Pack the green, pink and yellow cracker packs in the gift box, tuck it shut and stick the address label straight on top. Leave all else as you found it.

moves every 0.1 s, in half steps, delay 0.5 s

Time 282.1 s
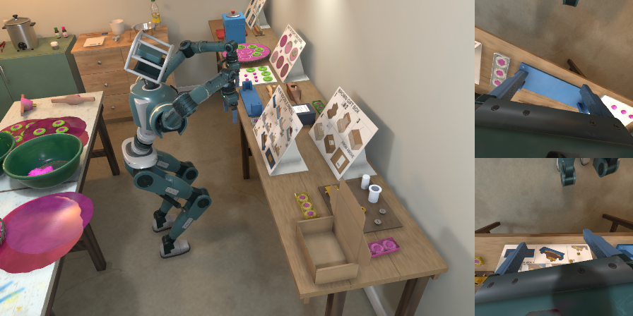C537 R483735648500600500462500593110e441682586 L485743760500600500461500592110e418699791

hold
R500496500 L500494500
R500482500e500482500 L500482500e500482500
R500466500e500464500 L500466500e500464500
R500452500e500454500 L500452500e500454500
R500444500e499452502 L500444500e501452498
R500446500e499452502 L500448500e501452498
R500454500e500456500 L500456500e500456500
R500460500e500458500 L500460500e500458500
R500462500e500460500 L500460500e500460500
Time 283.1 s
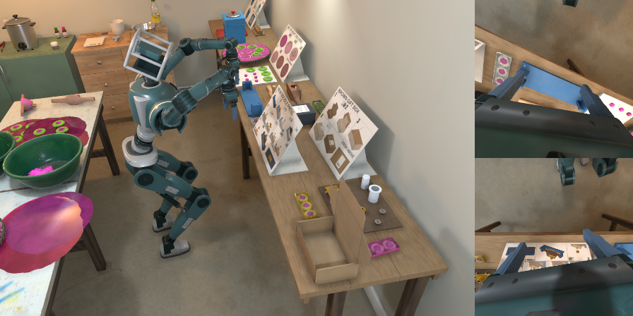C537 R483728648500600500463500593110e441676587 L485736760500600500461500592110e418693791

R500466500e502460499 L500464500e501460502
R500478500e503468497 L500478500e501468504
hold
R500500500
hold
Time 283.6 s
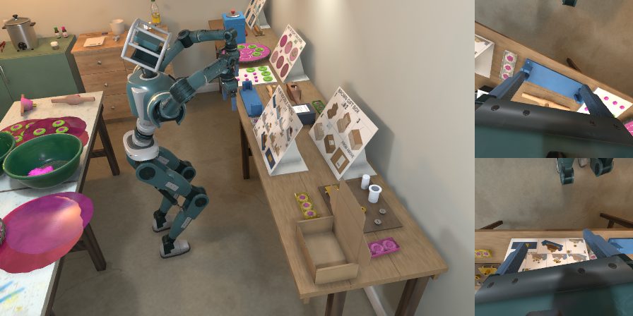C537 R483716648500600500463500593110e441664587 L485724760500600500461500592110e418681790

hold
hold
B501500502
B503500507
B505499515
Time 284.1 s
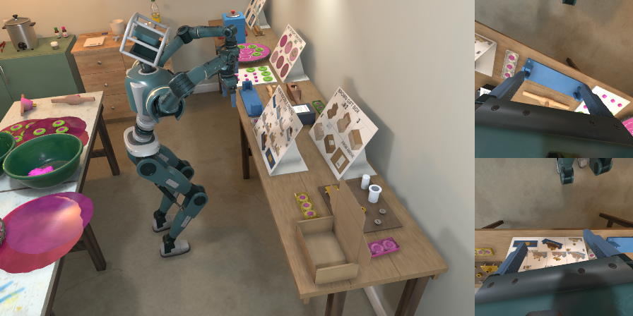C537 R483713648500600500462500593110e441660586 L485721760500600500461500592110e418677791

B508499523
B512499531
B515499539
B518498547
L500500500 B520498553
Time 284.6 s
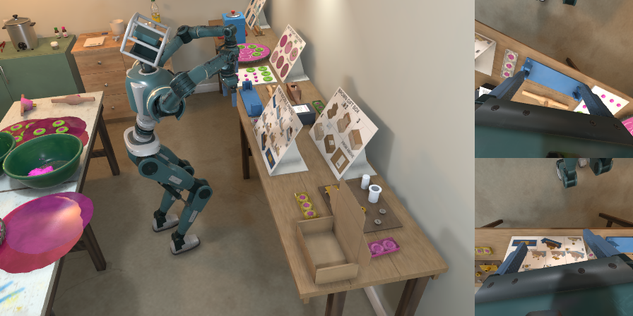C537 R485713651500600500461500592110e444660588 L484721762500600500459500591110e417677792

B522498559
B524498565
B527498571
B528498575
B530498579
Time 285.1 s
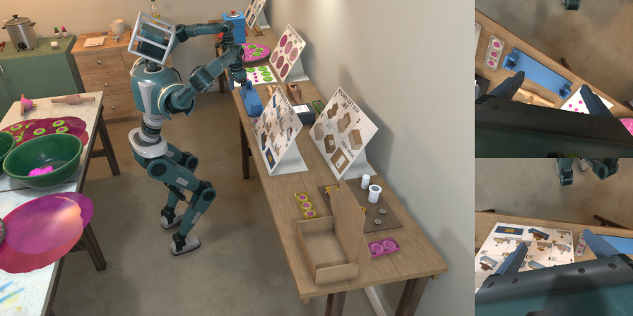C537 R496713670500600500447500585110e466660602 L479721780500600500446500584110e408677799

B531499582
B532499584
B532498585
B532498586
B532498587
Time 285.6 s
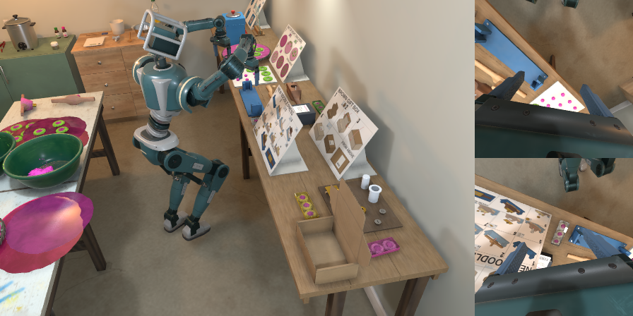C537 R509713706500600500427500569110e497660633 L465721808500600500426500568110e390677809

B532499586
B532498585
B531498582
B530498579
B528498575
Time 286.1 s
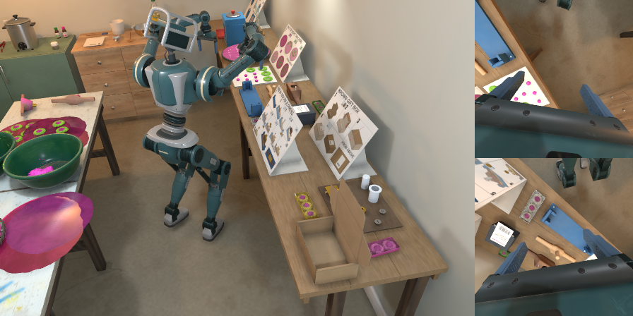C537 R512713753500600500410500543110e522660679 L438721836500600500409500542110e367677814

B526498570
B524499565
B522499559
B520498553
B517498546
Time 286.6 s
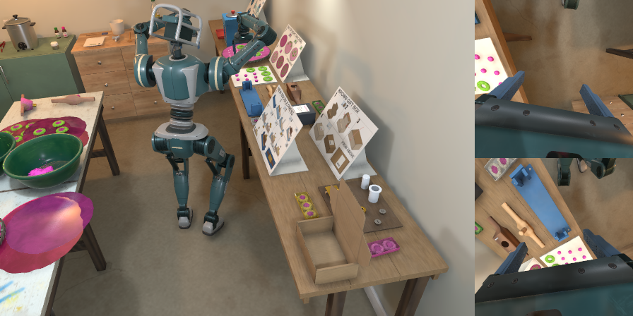C537 R500713796500600499401500515110e532660729 L406721854500600500401500513110e345677812

B515498539
B512499531
B509499523
B505500515
B502500507
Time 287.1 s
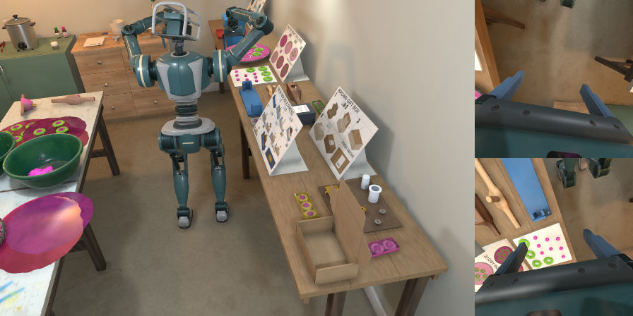C537 R485713823500600499400500494110e530660764 L380721860500600500400500492110e329677807

hold
hold
hold
hold
R520510505500506494500 L487510518508500506500
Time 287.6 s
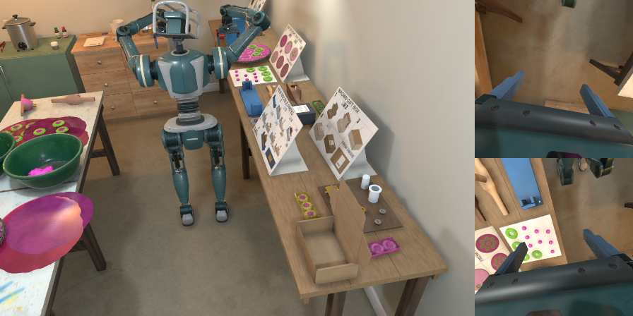C537 R478713832500600500401500486110e528660777 L371721861500600500401500485110e324677804

R548524507502512487500 L470524542518502512500
R585542513506522477500 L447540576531506522500
R613556518508528469496 L427548602544510531500e492512502
R635566520510532462500 L416542620553518541500e492512500
R645568519513532457493 L414530627559528546500e490514503
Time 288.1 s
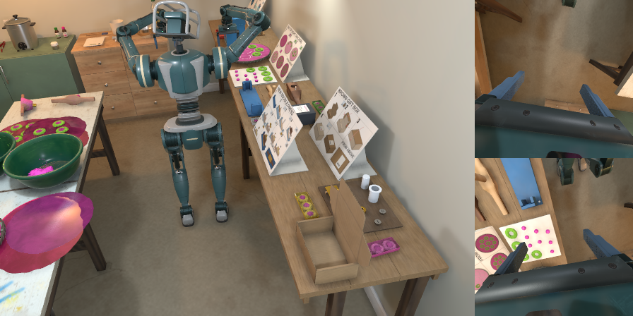C537 R480714832502600500401501488110e528660776 L370722862498600502401499485110e324677804

R649566518518530455500 L425512623558538550500e490514501
R649562518524524454497 L440494617557546552500e489514499
R644556523528516452500e515518485 L465478602553554554500e487512498
R635546530532506453496e509512489 L487470585547558555500e486510496
R620530543537492456500e509512489 L509464566541562557500e486508494
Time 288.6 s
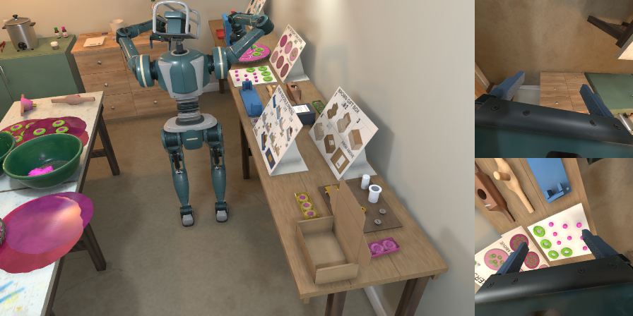C537 R509728837529596503405529513103e534666773 L352732888473587541404474493110e323681805

R601516554538478460495e511514487 L527462551537564558500e483508492
R579498567537462462500e510510485 L543462533533566557500
R558482573533450463496e507508481 L556470519527566559500
R537464577527438463500e504502476 L561476503523566560500
R520450577521430463495e502498470 L568482489521566560500
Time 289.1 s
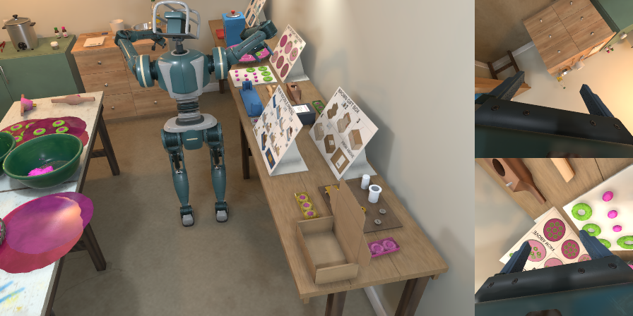C537 R545742844565573521425556534096e538671770 L344727913473545585429431514110e320684804

R507440567511426459500e498492465 L566490475520564561500
R498440552501424454500e501496458 L567498464518564562500
R496444530494426450500e500500450 L560506454516564564500
R501448510487430448500e506512440 L552512443516564564500
R507458490482438445500 L541518434514564565500
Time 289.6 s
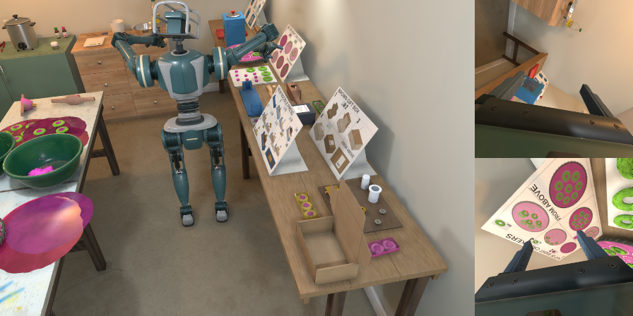C537 R558738861564543563432570522083e539673766 L356720917509520598481404521110e316685803

R515466473480442443497 L531522427512562565500
R525480455476448445497 L517526420512562565500
R533490441474452445500 L503526416510562566500
R539498426472456446500 L485524413509562566500
R546502412471456448500 L472518408509562566500
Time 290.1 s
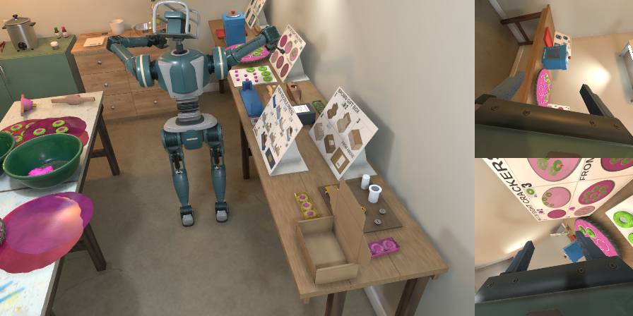C537 R559722870522527594472594480082e540674751 L373722904554527580549413496110e307689797

R557510392469456449500 L454514405507562567500
R563516378467456449500 L439506403503562568500e490460463
R564524367463458452500 L421494400501562568500e490456459
R564530361463460457500 L408482397496562568500e489458455
R563536357462460463500 L397468394494558566500e488462451
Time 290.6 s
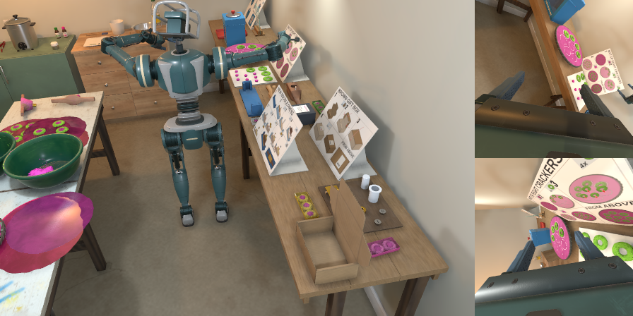C537 R568720854499544590532585458079e543692733 L372728882565558548576455452110e301687790

R561542356462460469500 L392454392491556563500e489462447
R556550355463462473500 L395440395489552557500e490466443
R552554354462462476500 L404432403491548548500e490472443
R550562357459462479500 L427426427499538532500
R550568361455460482500 L452424456507530517500
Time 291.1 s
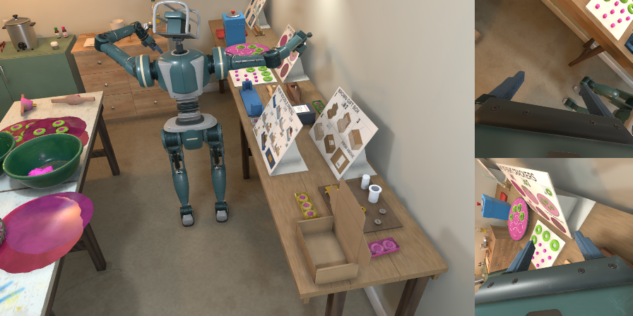C537 R585727820493572569577548458079e540695724 L351726855537591518552496415110e297678778

R553576364449458483500 L476434482511522503500
R556578369446456484500 L493450498509516495500
R560574381443456483500 L499474502505508495500
R558564398446458484500
R547544426455466488500
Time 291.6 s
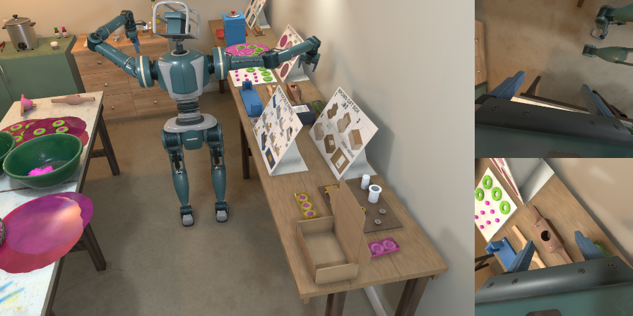C537 R599743782492593537596517478079e539694723 L329709834508599508515507401110e294672764

R535526455468478490500 L502500501
R519512480483488492500
hold
hold
hold
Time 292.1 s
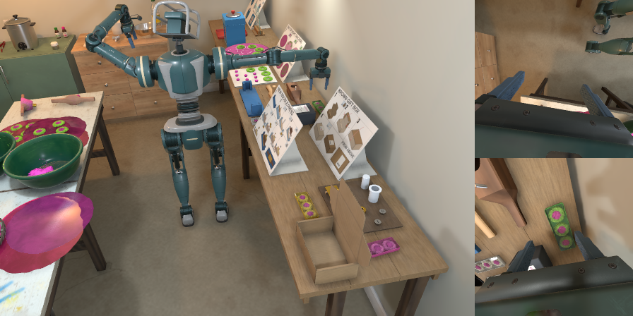C537 R612761753499599490599502511079e543695733 L328702834511599512508511401110e293672762

R502518499
R505540495500498500500
R505568490500494500500
R505584490
R504584493500496500500e506546507
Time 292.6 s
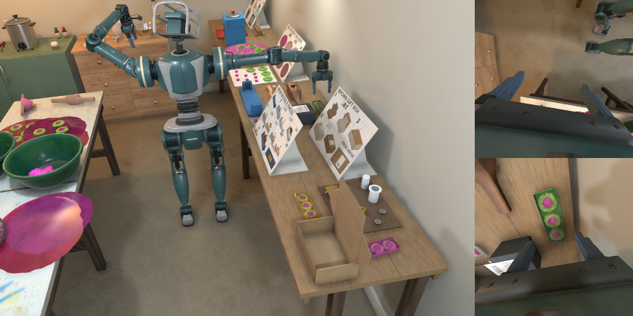C537 R615762751503598483599500516079e544695734 L328702834511599512509511401110e293672763

R502572493
R501552496
R499530498
R500512500
hold
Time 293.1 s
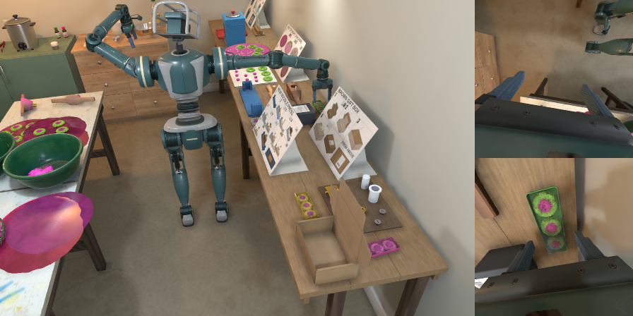C537 R616779749503598483598500519079e545703736 L328702834511599512509511401110e293672763

hold
R500500500500500500473
hold
hold
hold
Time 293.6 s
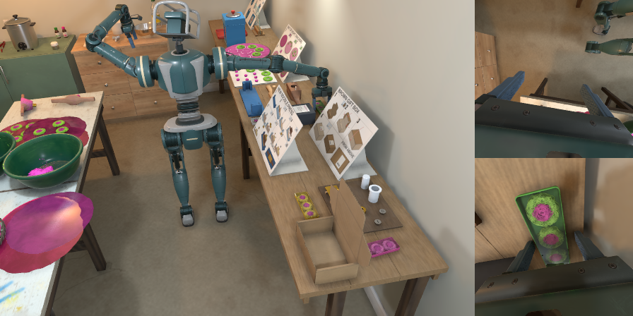C537 R616787748504598483598500520079e546707737 L328702834511599512509511401110e293672763

hold
hold
hold
hold
R500490500
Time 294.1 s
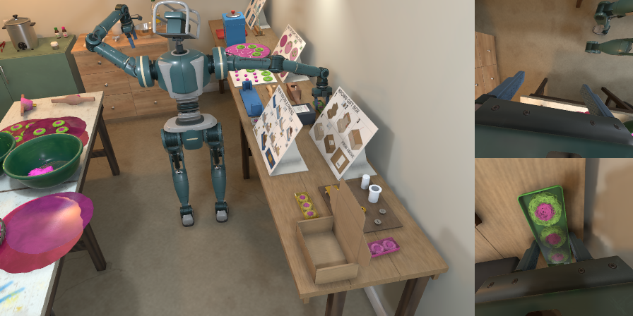C537 R616787748503598483598500520055e546707737 L328702834511599512509511401110e293672763

R500476500
R498448499502500501500
R496420499507498502500
R488394503516494504500
R477380513527486507500
R462378534539472512500e472466448
R449388556548458513500
R439412586548446513500
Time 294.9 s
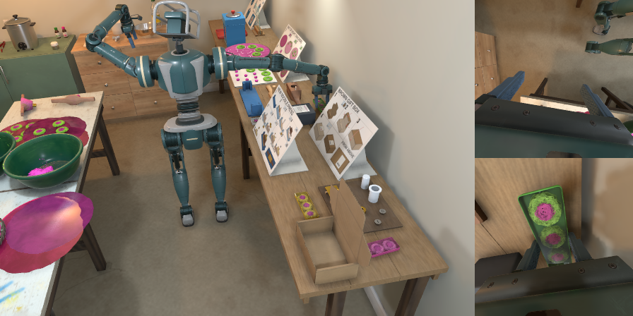C537 R616779748503599484598500520055e545702735 L328702834511599512509511401110e293672763

R433434609543438511500
R429456624538434510500 L500500500
R429472629531434508500
R425484630527438507500
R420490627524440505500e520530532
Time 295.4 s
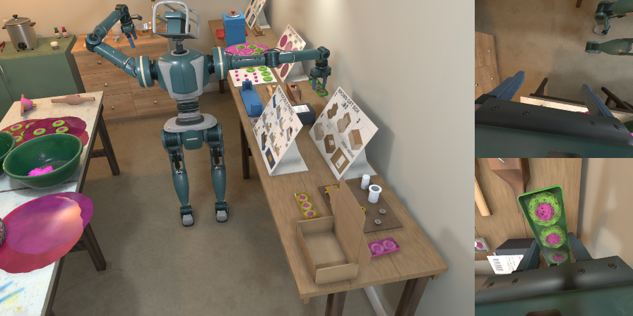C537 R607750757495599513591499542055e539694723 L328702834511599512509511401110e293672763

R416494622522444504500
R413496618520446503500
R408496614518448503500
R404496607518448503500
R398496600516450504500
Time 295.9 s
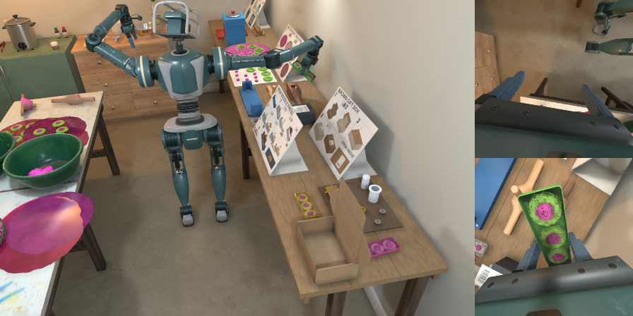C537 R588741788474591532554486583055e542698728 L328702834511599512509511401110e293672763

R394494595513452502500
R388494588513454502500
R384496581511454501500
R378494575511456501500
R376494567509456502500
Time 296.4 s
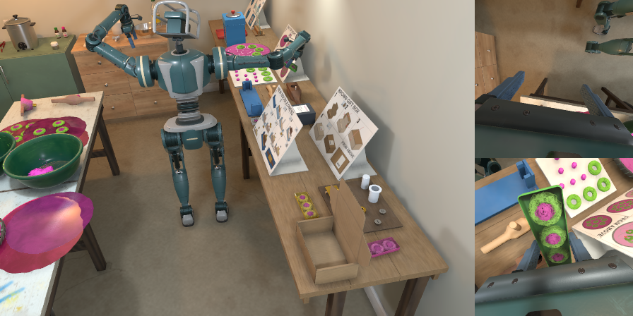C537 R564739818457585530510472595055e547702741 L328702834511599512509511401110e293672762

R372494555506458500500
R368496548506458498500
R364496541506460498500
R364496533505460496500
R363498523503462495500
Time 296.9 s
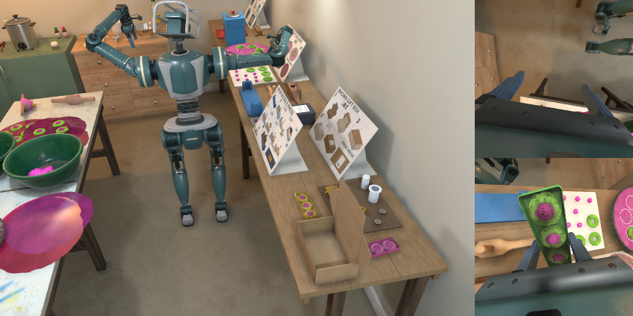C537 R533738840446582518471462588055e549706759 L328702834511599512509511401110e293672763

R363500514502464491500e472512591
R362504504501466489500e464506593
R362506496502468487500e454502594
R364510491501472483500e443502598
R366512489502478479500e432496598
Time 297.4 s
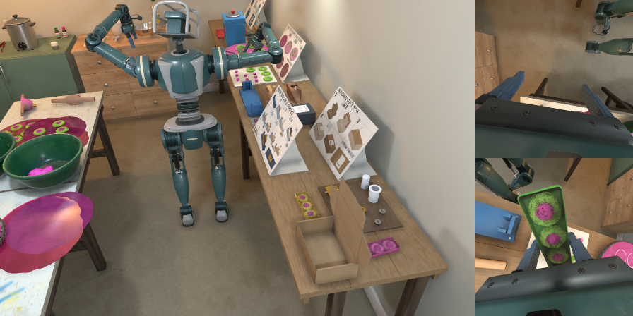C537 R497737850444583500440460569055e545710782 L328702834511599512509511401110e293672763

R366516490505488476500
R369514500511502472500
R376506519518522474500
R389496540523540477500
R412482563527556486500
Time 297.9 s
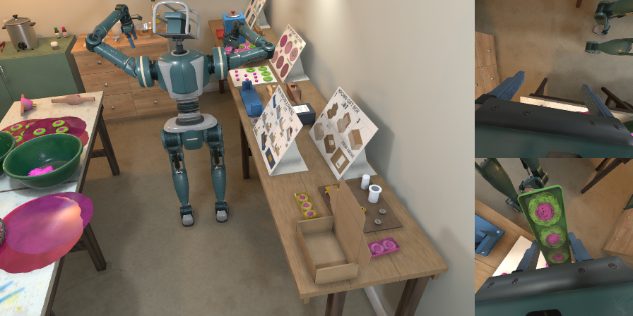C537 R461738850458590486418469549055e532711807 L328702834511599512509511401110e293672763

R436472574528564496500
R463472567523554502500
R483478549516538504500
R495488526507520504500
hold
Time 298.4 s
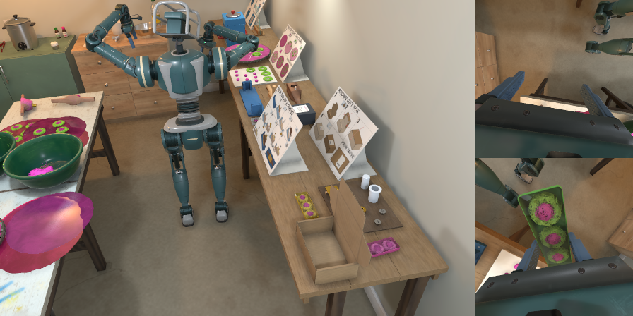C537 R429740854479598503421481559055e507705827 L328702834511599512509511401110e293672763

hold
hold
hold
hold
B498500500
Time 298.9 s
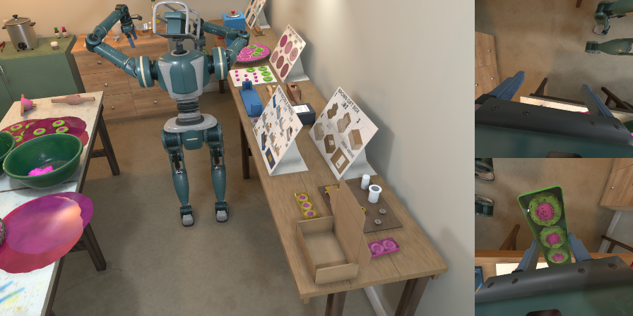C537 R422735866483596523446471579055e500701829 L328702834511599512509511401110e293672763

B495500499
B491500499
B487500499
B483499499
B479499498
B475499498
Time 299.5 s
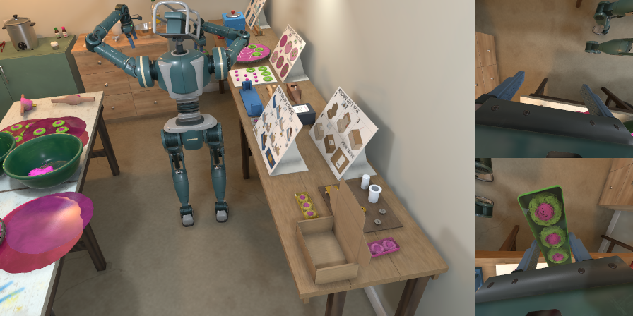C537 R422735865483596524446471579055e501701828 L328702833511599512508511401110e293672762

B472499497
B469499497
B465499497
B461499497
B458499497
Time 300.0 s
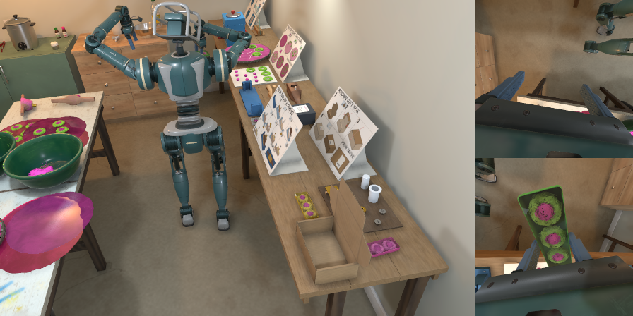C537 R424735856483596524446471579055e503701819 L331702825511599512508511401110e295672753

B455499496
B452499496
B448498495
B445498495
B443498495
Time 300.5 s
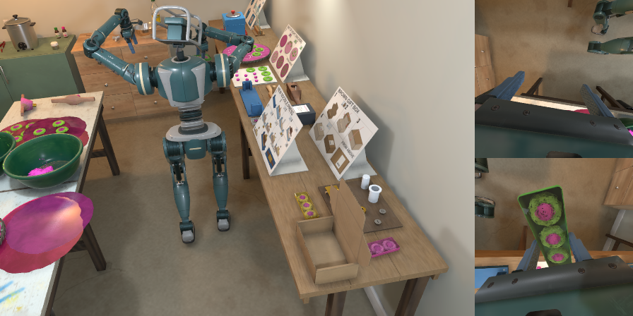C537 R429735837483596524447471580055e507701799 L335702807511599512507511401110e298672736

B441499495
B438499495
B436498495
B434498494
B431498494
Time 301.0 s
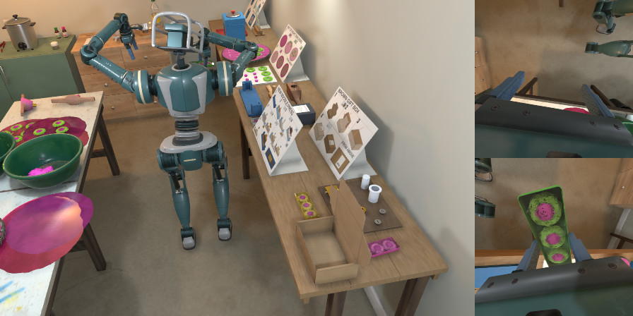C537 R435734810483596524448471581055e513701770 L340702781511599512505511401110e303672711

R500500500 B429498494
B428498494
B426498493
B425498493
B423498494
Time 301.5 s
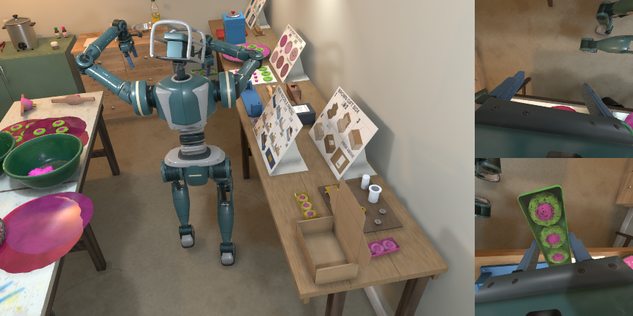C537 R442735776484596524450471582055e519701735 L347702749511599511503511401110e308672680

B422498494
B422498493
B422498493
B421498493
B420498493
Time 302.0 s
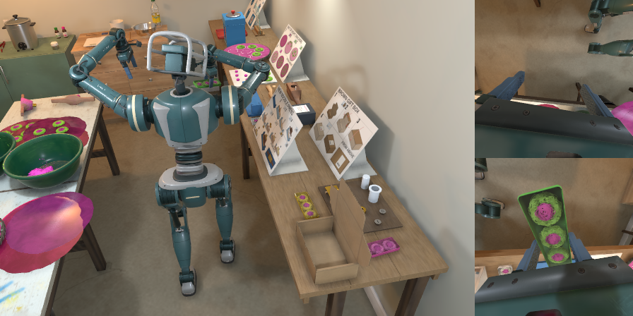C537 R449735737484596525452471583055e525701694 L353702712512599511501511401110e313672644

B421498493
B420498493
B421498494
B422498494
B423498493
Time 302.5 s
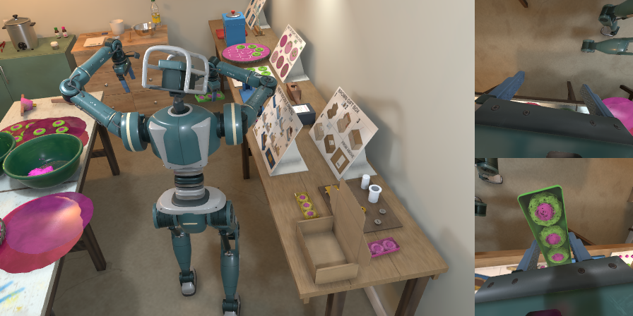C537 R455735699485596525454471584055e529701659 L359702677512599511499511401110e316672613

B423498493
B424498493
B426498494
B427498494
B428498494
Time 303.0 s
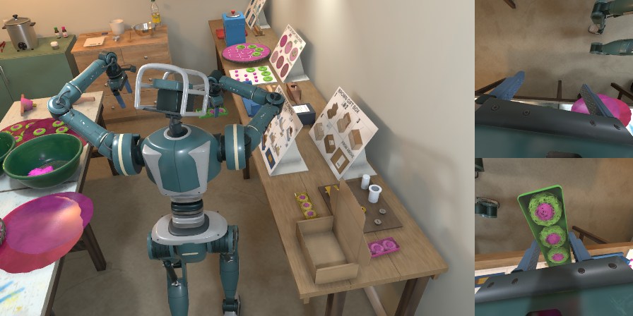C537 R461735654486596526456471585055e535701607 L364702634512599511496511401110e320672567

B430498494
B433498494
B435498494
B437498494
B439498495
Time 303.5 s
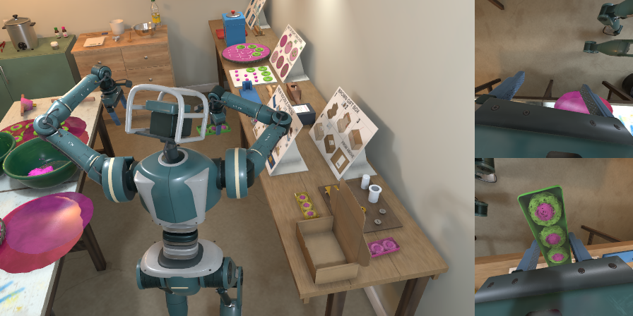C537 R465735614486596526458471586055e538701566 L368702596513599510494511401110e323672531

B441498495
B444499495
B447499496
B451499496
B454498496
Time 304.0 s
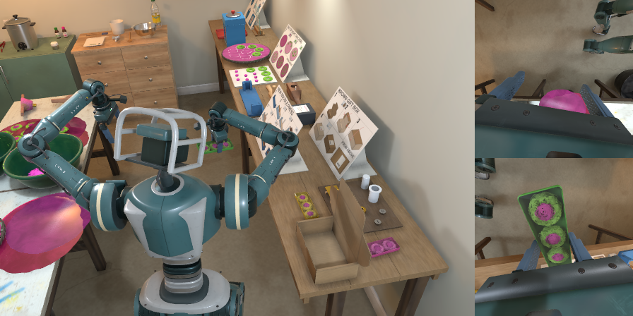C537 R468734579487596526460471587055e540701530 L371702564513599510492511401110e324672500

B457498496
B459499497
B463499497
B467499497
B470499497
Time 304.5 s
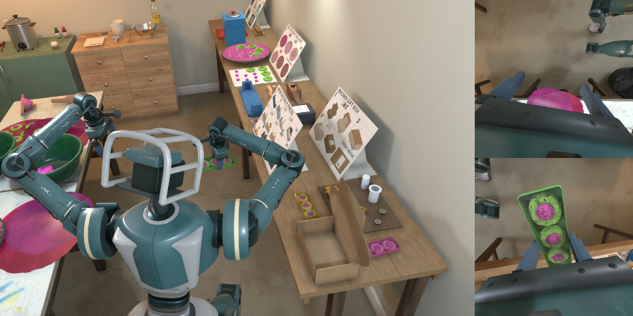C537 R470734552487596527461471587055e541701501 L372702538513599510490511401110e324672474

B474499498
B477499498
B481500498
B485500498
B489500499
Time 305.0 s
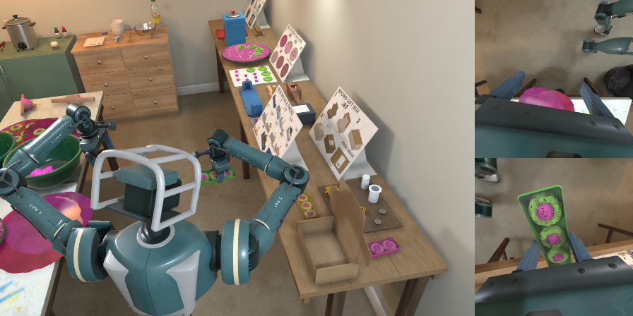C537 R471735533488596527462471588055e541701481 L373702520513599510489511401110e325672457

B493499500
hold
hold
hold
hold
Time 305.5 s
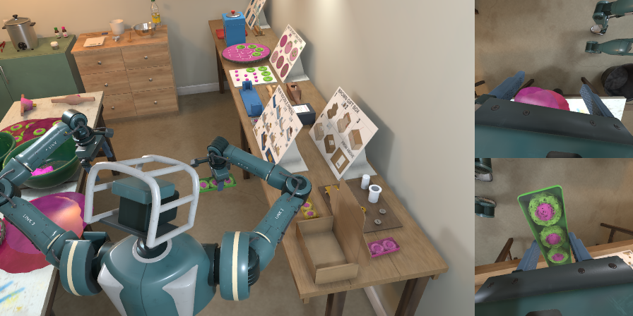C537 R472734523488596527463471588055e541701471 L373702511513599510488511401110e325672448

hold
R519504493499508496500
R543508483496518493500
R579514469495532489500
R604518458494546485500
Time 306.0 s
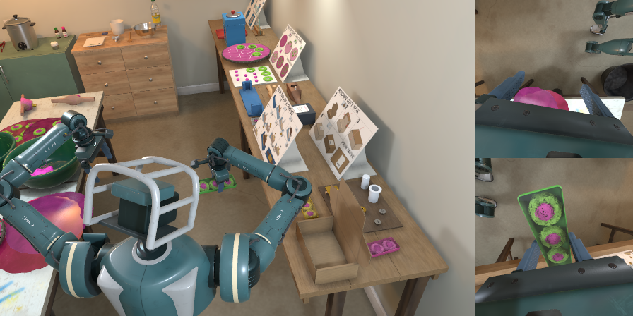C537 R472735523488596527463471588055e541701471 L373702510513599510488511401110e325672447

R621524451494556487500
R626526447495560491500
R630530444497564497500
R628530445498566501500
R624530446497566505500
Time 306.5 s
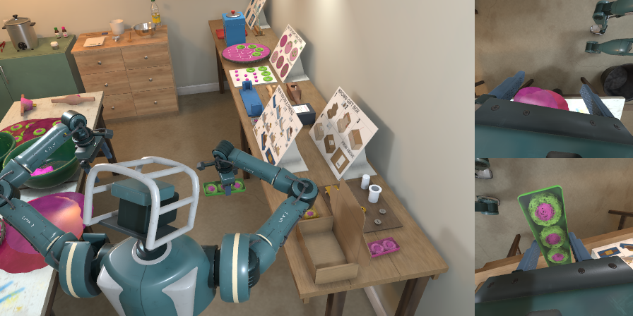C537 R486737517500597525481476595055e549701465 L373702510513599510488511401110e325672447

R621532444496566509500
R621532443495568512500
R618532441493570512500
R616532442487570512500
R613534438482570511500
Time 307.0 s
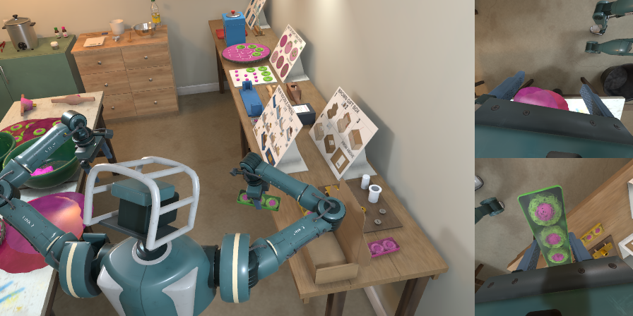C537 R519745503514597517535479591055e566706444 L373702510513599510488511401110e325672447

R609534438479568508500
R599530440476564505500
R576522453478550502500
R551516467484532501500
R524508483491516498500
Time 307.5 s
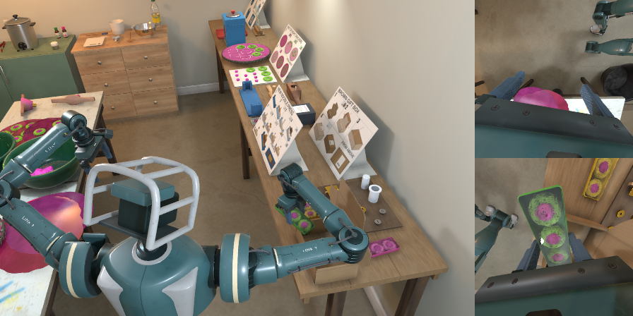C537 R551754488508600501585492553055e575710419 L373702510513599510488511401110e325672447

hold
hold
hold
hold
R498506499506500500500
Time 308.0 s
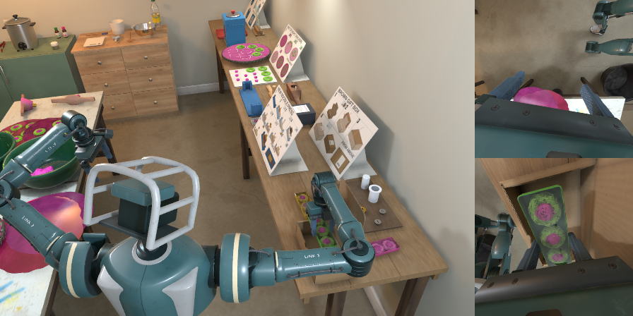C537 R568759478502598483599500517055e576710412 L373702510513599510488511401110e325672447

R495518497511500501500
R496540495511498503500
R497562497509498502500
R499578498
R502582499
